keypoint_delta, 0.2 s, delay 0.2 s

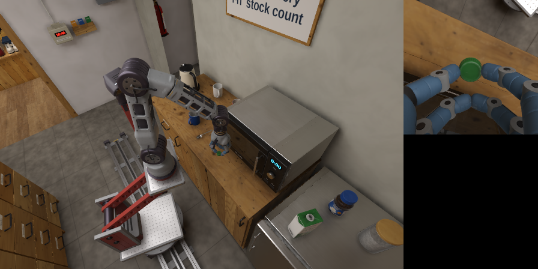R 24 868 636, -1 100 1, -86 -1 51, 21, tips 18 -18 146, 18 19 146, -18 6 142, -18 -6 142. Base. Camera 1978, -7 75 65, 100 9 0

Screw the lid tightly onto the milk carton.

R559497412487499504513500490t500514495i500480493m500494497r500506497 B500500500
